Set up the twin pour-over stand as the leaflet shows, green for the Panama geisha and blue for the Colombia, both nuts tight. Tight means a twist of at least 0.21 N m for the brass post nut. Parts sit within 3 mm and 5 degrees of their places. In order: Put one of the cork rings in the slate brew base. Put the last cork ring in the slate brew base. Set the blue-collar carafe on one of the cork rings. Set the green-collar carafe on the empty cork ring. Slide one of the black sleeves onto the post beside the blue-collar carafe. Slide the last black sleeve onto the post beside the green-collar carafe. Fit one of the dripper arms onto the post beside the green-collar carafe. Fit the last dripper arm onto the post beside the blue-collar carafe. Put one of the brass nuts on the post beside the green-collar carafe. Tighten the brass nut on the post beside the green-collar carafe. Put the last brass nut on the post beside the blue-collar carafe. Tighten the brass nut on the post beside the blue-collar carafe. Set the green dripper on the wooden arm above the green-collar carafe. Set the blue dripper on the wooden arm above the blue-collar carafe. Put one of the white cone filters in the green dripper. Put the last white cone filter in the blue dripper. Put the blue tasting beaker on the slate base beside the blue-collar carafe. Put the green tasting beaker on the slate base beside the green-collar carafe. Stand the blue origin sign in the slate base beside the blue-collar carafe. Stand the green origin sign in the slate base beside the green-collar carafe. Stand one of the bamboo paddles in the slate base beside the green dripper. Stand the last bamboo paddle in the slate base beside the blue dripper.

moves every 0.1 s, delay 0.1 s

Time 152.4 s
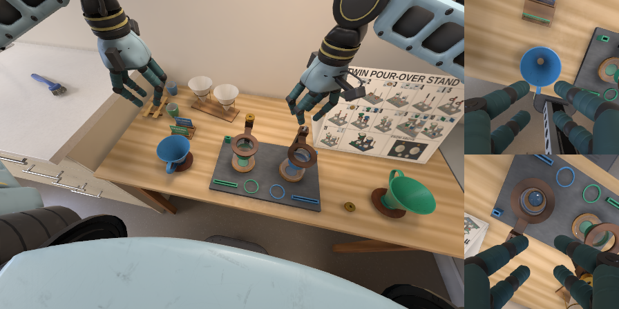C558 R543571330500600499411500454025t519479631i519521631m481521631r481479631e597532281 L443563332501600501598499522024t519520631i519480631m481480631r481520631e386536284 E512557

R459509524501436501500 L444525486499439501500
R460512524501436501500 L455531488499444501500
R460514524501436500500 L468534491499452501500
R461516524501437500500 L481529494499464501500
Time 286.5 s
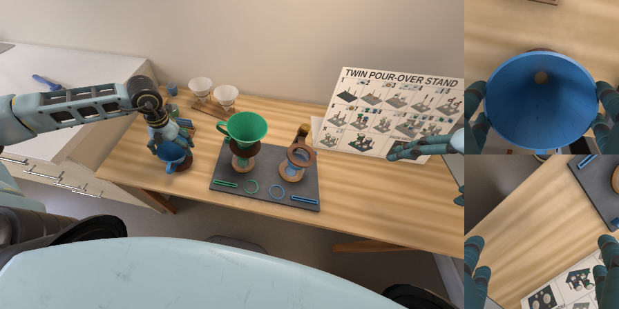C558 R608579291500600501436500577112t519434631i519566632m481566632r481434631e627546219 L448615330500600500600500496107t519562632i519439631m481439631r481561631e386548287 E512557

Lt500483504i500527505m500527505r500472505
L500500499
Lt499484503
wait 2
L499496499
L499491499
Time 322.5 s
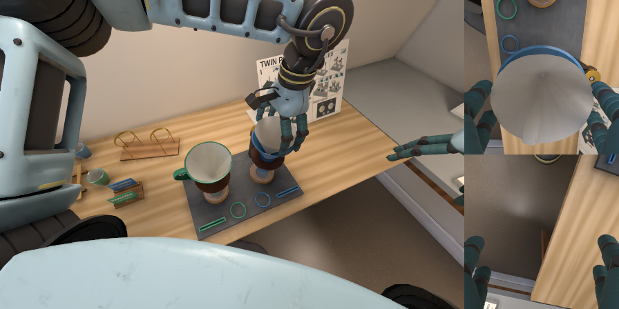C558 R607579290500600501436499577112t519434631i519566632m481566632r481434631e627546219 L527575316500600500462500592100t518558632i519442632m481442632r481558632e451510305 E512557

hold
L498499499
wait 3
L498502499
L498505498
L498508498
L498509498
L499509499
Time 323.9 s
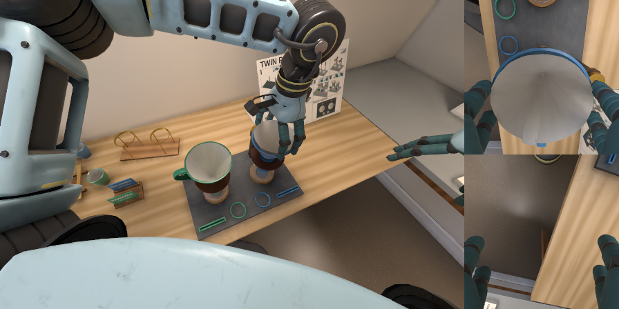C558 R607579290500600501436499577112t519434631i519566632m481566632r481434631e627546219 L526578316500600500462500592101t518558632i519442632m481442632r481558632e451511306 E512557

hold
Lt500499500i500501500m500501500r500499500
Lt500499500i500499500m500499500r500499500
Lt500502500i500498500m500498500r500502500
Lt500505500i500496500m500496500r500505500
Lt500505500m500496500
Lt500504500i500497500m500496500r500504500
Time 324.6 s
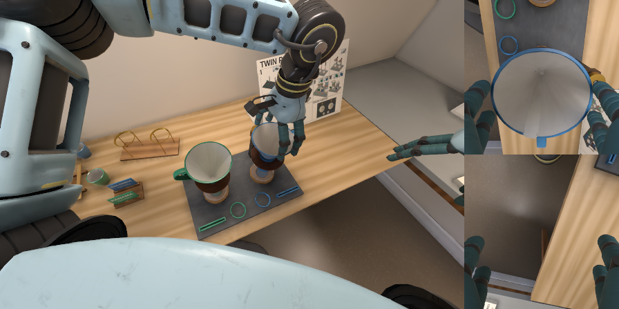C558 R607579290500600501436499577112t519434631i519566632m481566632r481434631e627546219 L526578316500600500462500592107t518561632i519439632m481439632r481561632e451511306 E512557

Lt500503500i500497500m500497500r500503500
Lm500497500
hold
Li500499499r500501499
L498498499
L498496499
L499488499i500499500
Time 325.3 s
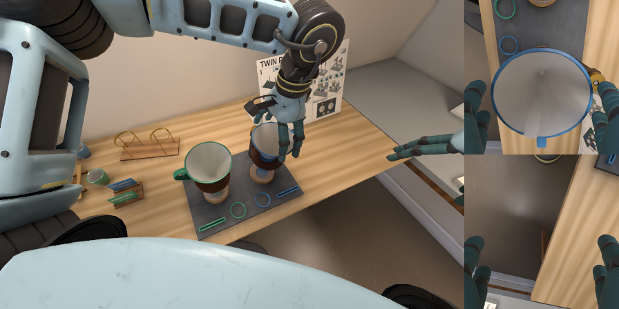C558 R607579290500600501436499577112t519434631i519566632m481566632r481434631e627546219 L526578316500600500462500592112t518566632i519435631m481434631r481566631e451511306 E512557

L499478499
L499471499t500501499
L499471499
L499477499
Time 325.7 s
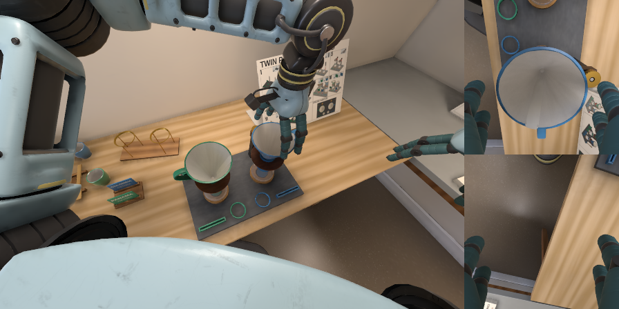C558 R607579290500600501436499577112t519434631i519566632m481566632r481434631e627546219 L526573316500600500462500592112t518566632i519434631m481434631r481566631e451510305 E512557

L499486499
hold
hold
hold
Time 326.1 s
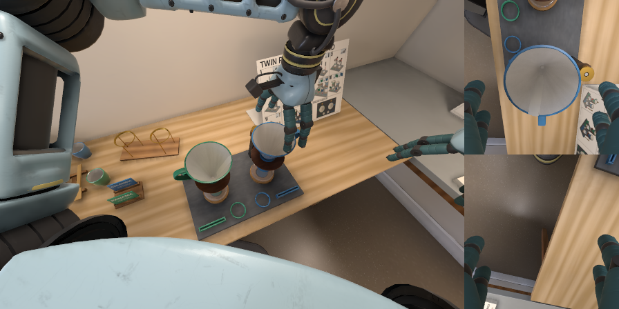C558 R607579290500600501436499577112t519434631i519566632m481566632r481434631e627546219 L527568316500600500462500592112t518566631i519434631m481434631r481566631e451508304 E512557

hold
L493499500500499500500t500487501i500512500m500512500r500488501
L487498501r500487501
L473495503501497499500t500488500r500488500
L458493504501495499500t500490499i500510499m500509499r500490499
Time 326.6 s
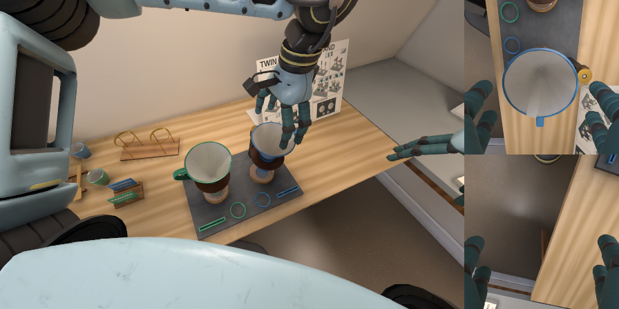C558 R607579290500600501436499577112t519434631i519566632m481566632r481434631e626546219 L525567316500600500461500592096t518555632i519443632m481443632r481556632e449508304 E512557

L443490506502493499500t500490499i500510499m500510499r500491499
L432489507501492500500t500489500i500511500m500510500r500490500e438495490
L426488508502492500500t500489500i500512500m500511500r500489500
L423488508501491500500t500495500i500505500m500511500r500490500
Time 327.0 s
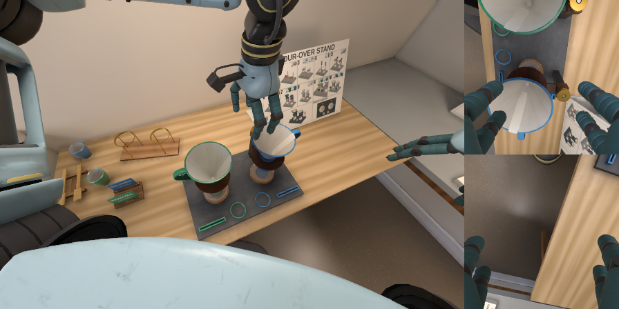C558 R607579290500600501436499577112t519434631i519566632m481566632r481434631e627546219 L508565319502600502455499589073t518543631i519454631m481454631r481546631e435506303 E512557

L421489508501491500500t500495500i500505500m500504500r500496500
L420491508501491500500i500505500m500504500r500496500
L420493509502491500500t500497500m500503500r500496500
L420495509502491500500t500493499i500510499m500509499r500490499
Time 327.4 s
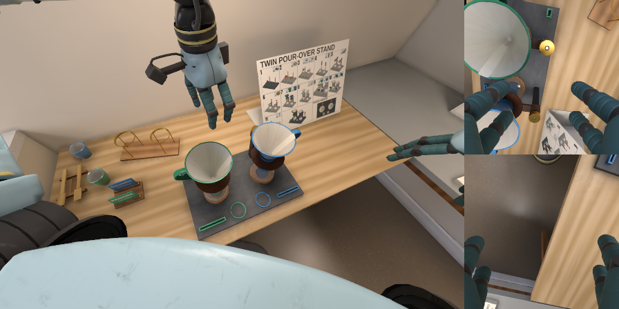C558 R608579290500600501436499577112t519434631i519566632m481566632r481434631e627546219 L484561322503600504446498584061t518537631i519461631m481461631r481539631e413509296 E512557

L420496509502491500500t500498500i500502500m500502500r500498500e444530467
L420497509501491500500t500501500r500501500
L420499508501491500500i500497500
L420500508501491500500
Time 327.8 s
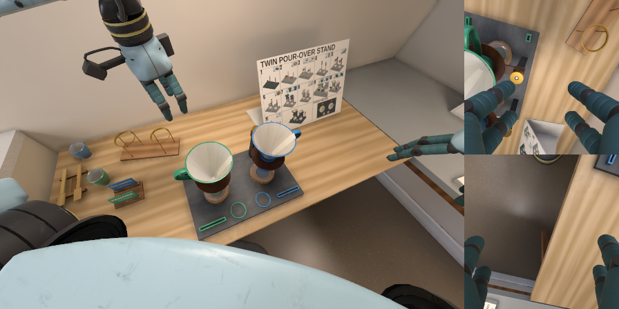C558 R608578291500600501436499577112t519434631i519566632m481566632r481434631e627546219 L460560325504600507439497579054t518535631i519465631m481464631r481535631e394518286 E512557

L420500508501491500500
L420500509502490500500
L419500509502490500500
L420501509502490500500
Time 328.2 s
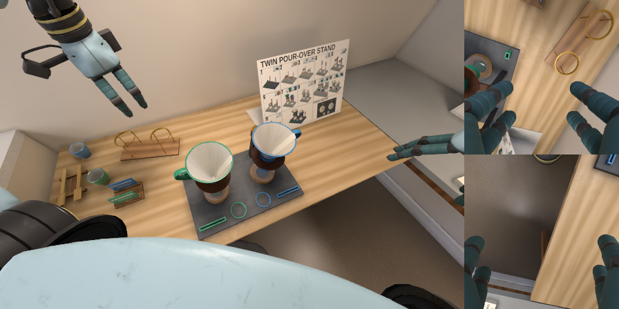C558 R608578291500600501436499577112t519434631i519566632m481566632r481434631e627546220 L433560328506599509430497572057t518537631i519463631m481464631r481536631e380536274 E512557

L420503508501491500500
L420506508501491500500
L421511508501491500500
L423517508501490500500
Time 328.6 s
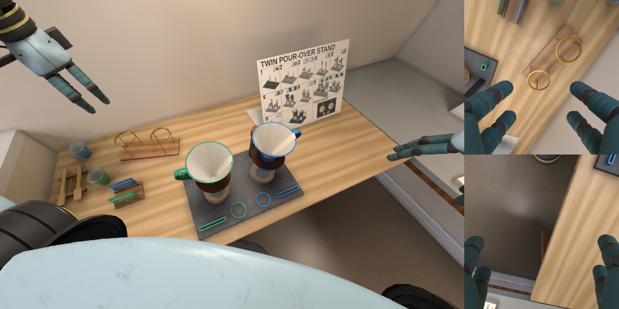C558 R608578291500600501436499577112t519434631i519566632m481566632r481434631e627546220 L412561331507599511425498566058t518537631i519463631m481463631r481536631e377544268 E512557

L426526507501490500500
L430534507502490500500
L434543506502491500500
L438549506502491500500
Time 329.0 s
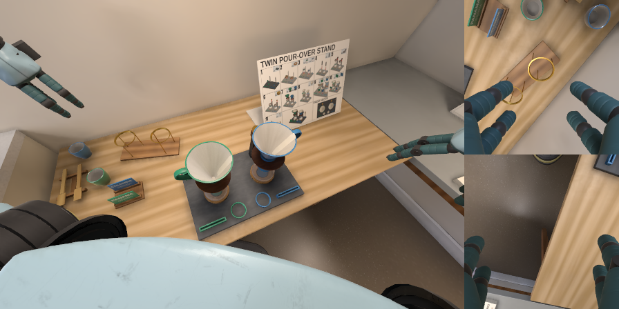C558 R608578291500600501436499577112t519434631i519566632m481566632r481434631e627546220 L389569334507599513418499558058t518537631i519463631m481463631r481537631e376552262 E512557

L442554505502491500500
L445557505502490500500
L446559504502490500500e501514489
L447559504502490499500
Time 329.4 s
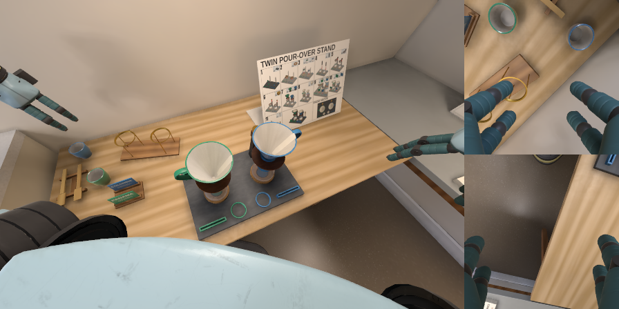C558 R608578291500600501436499577112t519434631i519566632m481566632r481434631e627546220 L372585336508599515413499550058t518537631i519463631m481463631r481537631e375557257 E512557

L448558504502491499500
L451557504502492499500
L458551503502493500500
L466543502502494501500
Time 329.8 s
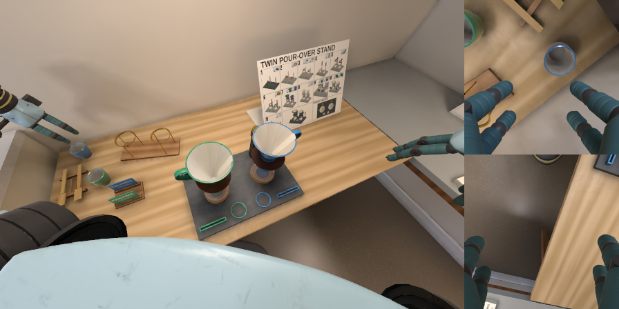C558 R608579291500600501436499577112t519434631i519566632m481566632r481434631e627546220 L355606338509598517409501541058t518537631i519463631m481463631r481537631e376559257 E512557

L477532501502495501500
L486521500
L493511500
hold
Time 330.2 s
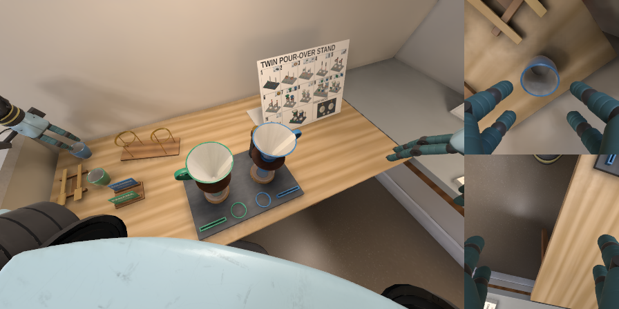C558 R608579291500600501436500577112t519434631i519566632m481566632r481434631e627546220 L349614338508598518407501537058t518537631i519463631m481463631r481537631e376558258 E512557

hold
L500500499
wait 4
L501499499
L502499499
hold
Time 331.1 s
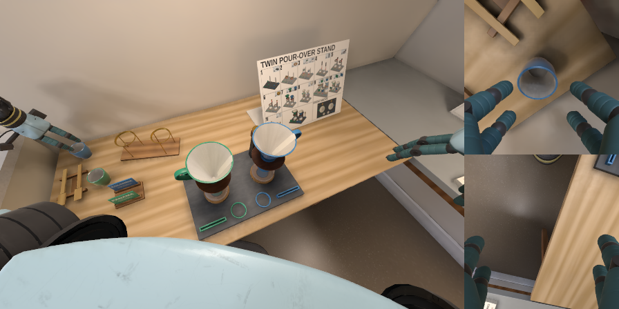C558 R608579291500600501436500577112t519434631i519566632m481566632r481434631e627546220 L349615338507598519407500537058t518537631i519463631m481463631r481537631e376558258 E512557

hold
hold
L501504499e499495501
L502511499e499494501
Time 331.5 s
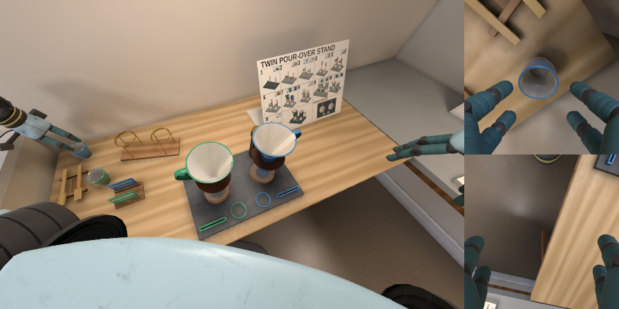C558 R608579291500600501436500577112t519434631i519566632m481566632r481434631e627546220 L349615338507598519407500537058t518537631i519463631m481463631r481537631e376558258 E512557

L503520498e499493501
L504526498e499493503
L503527498
L502525499500500500500
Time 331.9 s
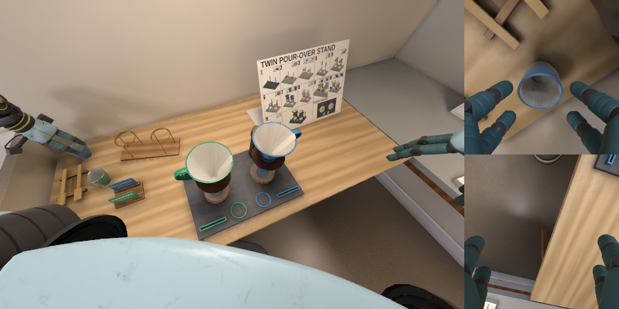C558 R608578291500600501436500577112t519434631i519566632m481566632r481434631e627546220 L350622338507598519407500537058t518537631i519463631m481463631r481537631e375555258 E512557

L501518499
L501512499
L501506499
hold
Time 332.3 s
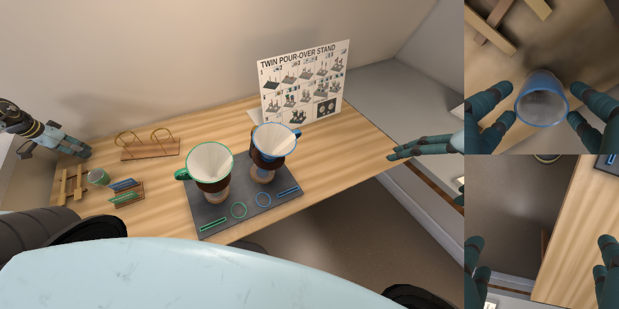C558 R608579291500600501436500577112t519434631i519566632m481566632r481434631e627546220 L350627338507598518407500537058t518537631i519463631m481463631r481537631e376555260 E512557

hold
hold
Lt500494500i500506500m500506500r500494500
Lt500488500i500512500m500512500r500488500
Lt500488500i500512500m500512500r500488500
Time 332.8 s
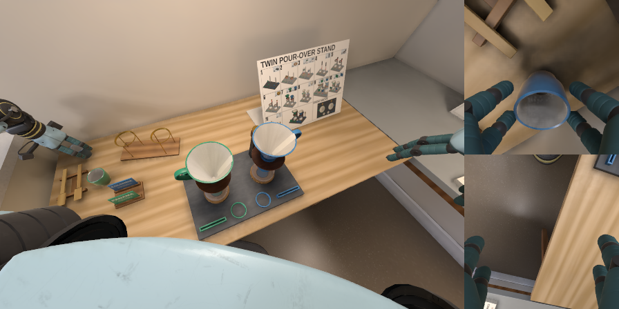C558 R608579291500600501436500577112t519434631i519566632m481566632r481434631e627546220 L350627338507598519407500537053t518534631i519465631m481465631r481535631e376555260 E512557

Lt500499500i500502500m500502500r500498500
Lt500497499i500506499m500506498r500494498
Lt500494498i500511497m500511497r500489497
Lt500491498i500514497m500514497r500486497
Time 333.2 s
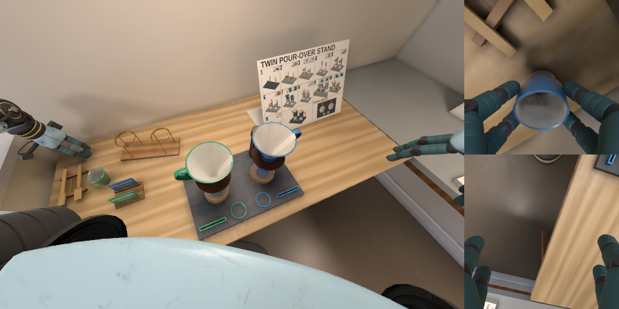C558 R608579291500600501436500577112t519434631i519566632m481566632r481434631e627546220 L350627338507598519407500537041t518528631i519471631m481472631r481529631e376555260 E512557

Lm500512497
hold
Lr500488497
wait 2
L501494499500501500500
L501487499500502500500
L504472499500507501500
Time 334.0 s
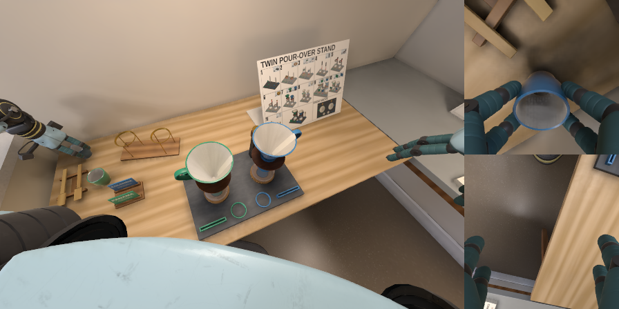C558 R608578291500600501436500577112t519434631i519566632m481566632r481434631e627546220 L350627338507598518407500537039t519527631i519472631m481473631r481528631e376555260 E512557

L508458499501514503500
L514444500502524505500
L520435500502532507500
L527431501502538508500
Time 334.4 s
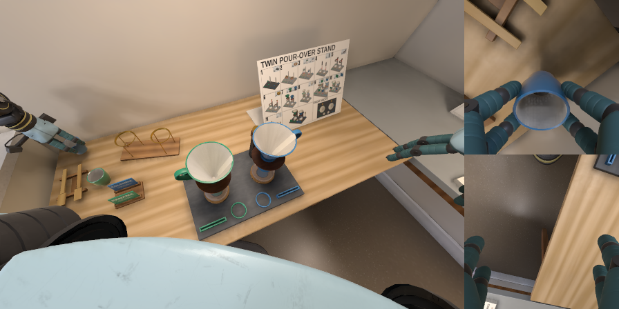C558 R608578291500600500436500577112t519434631i519566632m481566632r481434631e627546220 L352617338507598518412498548039t519527631i519472631m481473631r481528631e375555257 E512557

L534431503502542509500
L542434506502544510500
L548439508502545510500
L555445511502545510500
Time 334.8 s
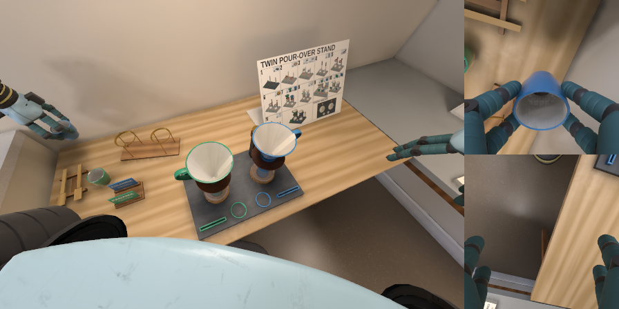C558 R608579291500600500436500577112t519434631i519566632m481566632r481434631e627546220 L361596339506598518440489579039t519527631i519472631m481473631r481528631e375554256 E512557

L560450512502545509500
L564455514502545509500
L566458515502545509500
L568460515501545509500
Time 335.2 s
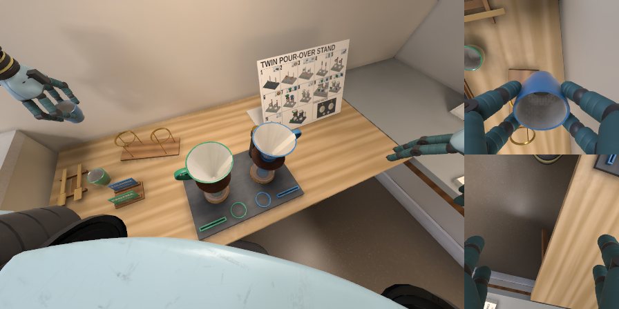C558 R608579291500600500436500577112t519434631i519566632m481566632r481434631e627546220 L378580343504598518484482597039t519527631i519472631m481473631r481528631e375550261 E512557

L569461516501545509500
L569462516501545509500
L569463515501545509500
L570463513501545509500e521471538
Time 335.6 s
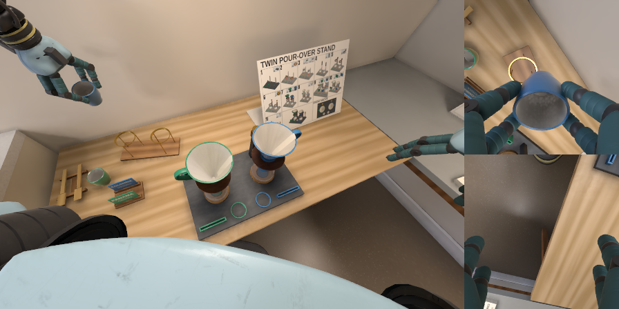C558 R608579291500600501436500577112t519434631i519566632m481566632r481434631e627546220 L402566349502598518538483591039t519527631i519472631m481473631r481528631e380542274 E512557

L570465511501545509500e524469537
L571468505501545509500
L572473498501544509500
L572480488501544508500
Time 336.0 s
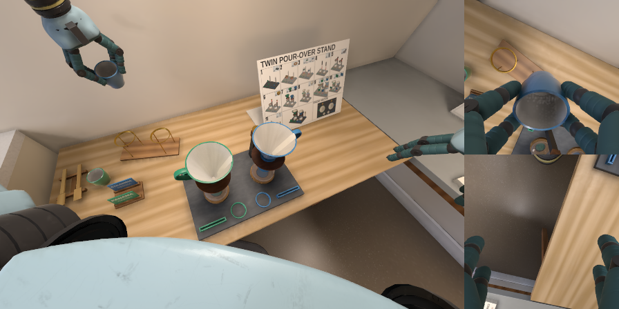C558 R608578291500600501436500577112t519434631i519566632m481566632r481434631e627546219 L421557353501598518574488566039t519527631i519472631m481473631r481528631e385535283 E512557

L572487479501544508500
L570495469500545508500
L567501462500545509500e518485514
L564507456500545509500
